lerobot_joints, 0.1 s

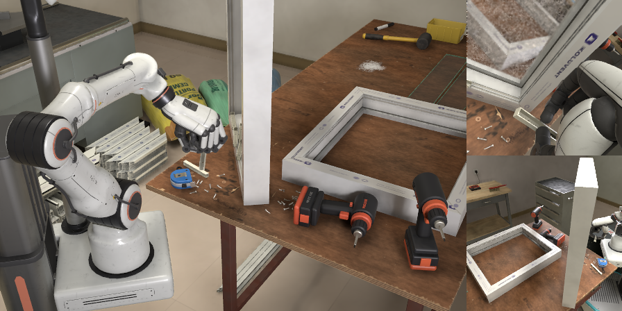R joints -61 -41 142 -68 89 66, 312 159 162, 8 2 -100, 93 -35 6, 0, tips 24 50 155, 26 79 157, 9 64 89, -15 61 79, -31 59 72. Torso joints 467. Camera 153 -1142 975, 15 83 -53, 98 -19 -1
{"j1.pos": -60.8, "j2.pos": -41.3, "j3.pos": 141.8, "j4.pos": -67.5, "j5.pos": 88.5, "j6.pos": 66.2, "grip.pos": 0, "thumb_x.pos": 24.2, "thumb_y.pos": 49.9, "thumb_z.pos": 154.7, "index_x.pos": 26.2, "index_y.pos": 78.7, "index_z.pos": 156.7, "middle_x.pos": 9.3, "middle_y.pos": 63.9, "middle_z.pos": 88.9, "ring_x.pos": -14.7, "ring_y.pos": 61.4, "ring_z.pos": 79.4, "little_x.pos": -31.3, "little_y.pos": 59.5, "little_z.pos": 72.3, "t1.pos": 467.2}

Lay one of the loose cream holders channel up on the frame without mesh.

{"j1.pos": -56.6, "j2.pos": -37.9, "j3.pos": 141.1, "j4.pos": -69.1, "j5.pos": 94.8, "j6.pos": 63.1, "grip.pos": 0, "thumb_x.pos": 25.6, "thumb_y.pos": 55.7, "thumb_z.pos": 152.0, "index_x.pos": 27.2, "index_y.pos": 73.5, "index_z.pos": 153.4, "middle_x.pos": 9.3, "middle_y.pos": 64.0, "middle_z.pos": 88.8, "ring_x.pos": -15.0, "ring_y.pos": 61.9, "ring_z.pos": 79.0, "little_x.pos": -30.6, "little_y.pos": 59.4, "little_z.pos": 72.3, "t1.pos": 467.2}
